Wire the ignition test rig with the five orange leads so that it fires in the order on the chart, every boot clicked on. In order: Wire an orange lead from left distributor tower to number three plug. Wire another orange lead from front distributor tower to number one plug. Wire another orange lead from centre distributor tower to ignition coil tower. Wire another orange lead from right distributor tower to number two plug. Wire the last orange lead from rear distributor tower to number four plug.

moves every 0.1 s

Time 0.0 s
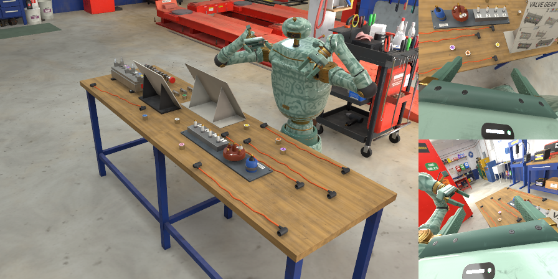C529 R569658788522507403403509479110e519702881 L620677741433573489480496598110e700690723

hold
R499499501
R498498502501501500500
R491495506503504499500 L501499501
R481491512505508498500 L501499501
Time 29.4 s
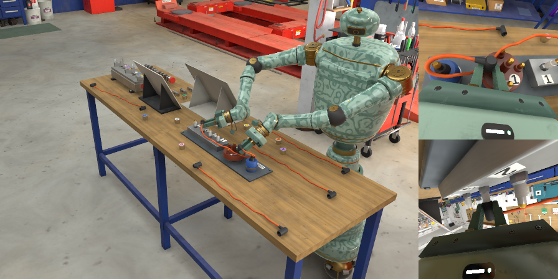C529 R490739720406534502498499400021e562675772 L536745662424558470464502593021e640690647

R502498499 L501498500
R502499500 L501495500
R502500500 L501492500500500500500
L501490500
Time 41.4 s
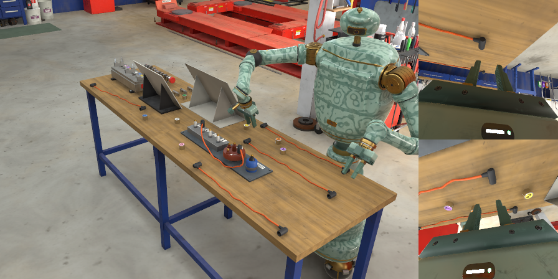C529 R554733707528594520442500582034e559663764 L645735596447576462558500419034e738721632

B504496501
B510489503
B515484504
B515484504
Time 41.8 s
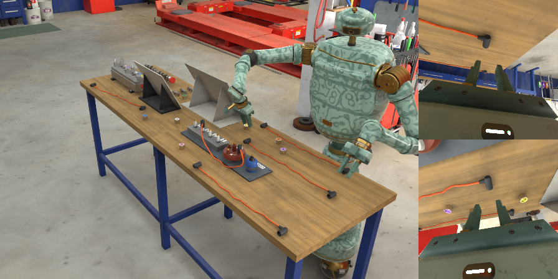C529 R549732707527594520442500581034e553663764 L640735597448576462559500419034e733721633

B510488503
hold
hold
hold
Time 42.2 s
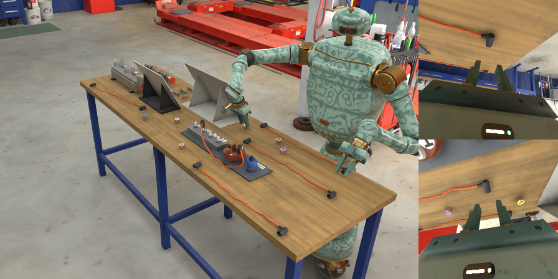C529 R545732707527594520441500581034e549663764 L637735597448576462559500419034e730721634

hold
hold
hold
hold
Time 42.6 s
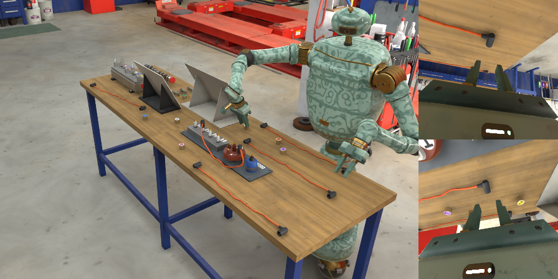C529 R545733707527594520441500581034e549663764 L637735598448576462559500419034e730721634

hold
hold
R500500500500500500509 L500500500500500500509
R500501500 L500501499
R500506500 L499503498
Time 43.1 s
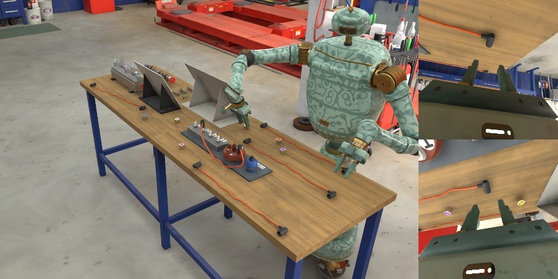C529 R545733707527594520441500581043e549663764 L637735597448576462559500419043e730721634

R500510501 L498505498
R500514501 L499508500
R500515500 L501510502
R500511500 L502512502
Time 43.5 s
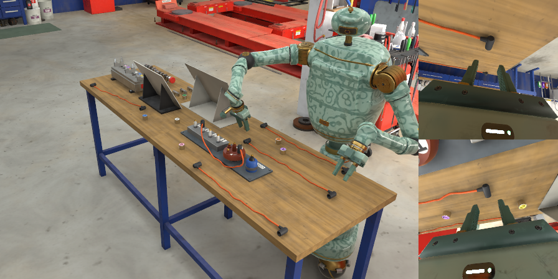C529 R545739708528594521441500581043e550667763 L636739597448576462559500419043e730721636

R500505500 L502511501
L501507501
L500503501
hold
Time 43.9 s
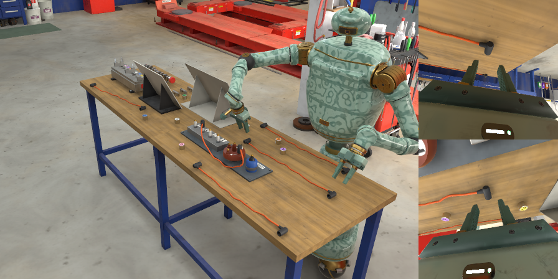C529 R545740707528594520441500581043e550667763 L636742597448576462559500419043e731722638

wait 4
L500499500
hold
hold
R502504501 L498503499
R504509503 L495507497
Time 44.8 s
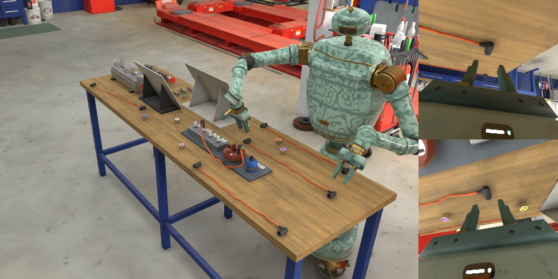C529 R545741708527594520441500581043e550668763 L636742597448576462559500419043e731722637

R508518505 L490515494
R511526506499500500500 L487522492500500499500
R511527506 L487522492
R508523504 L490520493
